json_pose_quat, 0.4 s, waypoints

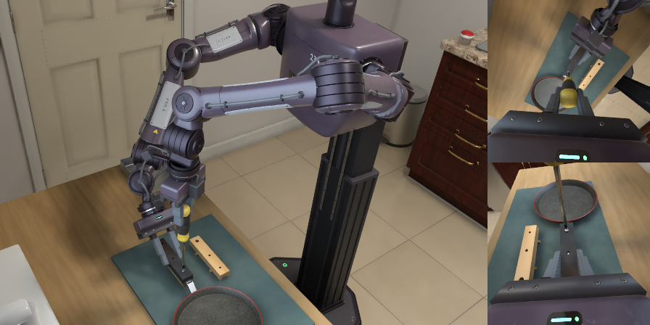R 563 94 56, -7 73 -68, 100 9 -1, 30. L 557 150 247, 0 0 -100, -85 -53 0, 29. Base. Camera 925 927 1042, -45 -67 -60, -86 51 7
{"right": {"position": [0.563, 0.094, 0.056], "rotation": [0.297, -0.619, -0.677, -0.267], "gripper": 0.030}, "left": {"position": [0.557, 0.150, 0.247], "rotation": [0.000, 0.873, -0.487, 0.002], "gripper": 0.029}, "base": [0.000, 0.000, 0.000]}

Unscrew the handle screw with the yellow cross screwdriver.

{"right": {"gripper": 0.000}, "left": {"position": [0.555, 0.150, 0.247], "rotation": [0.001, 0.721, -0.693, 0.001], "gripper": 0.000}}
